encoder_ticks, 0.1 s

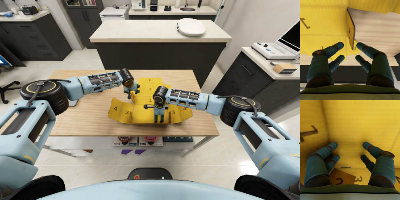R joints 67 22 -93 84 70 -77 64, 459 -54 17, 0 0 -100, 100 2 0, 57, tips 19 -36 131, 19 37 131, -19 36 131, -19 -36 131. L joints 81 24 -103 71 66 -57 -32, 634 126 80, 43 0 -90, 0 100 0, 28, tips 18 22 131, 19 -22 131, -19 -22 131, -19 22 131. Torso joints 750. Base. Head 0 52. Camera 123 1 624, 62 0 -79, 0 -100 0
2810,2295,994,3005,2840,1172,2779,57,19,-36,131,19,37,131,-19,36,131,-19,-36,131,2973,2318,880,2851,2794,1402,1684,28,18,22,131,19,-22,131,-19,-22,131,-19,22,131,750,0,0,2048,2047,2641

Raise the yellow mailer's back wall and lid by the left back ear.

2797,2288,986,2983,2834,1189,2768,62,19,-41,131,19,38,131,-19,40,131,-19,-27,130,2968,2308,883,2826,2802,1406,1668,28,18,22,131,19,-22,131,-19,-22,131,-19,22,131,749,0,0,2048,2047,2641
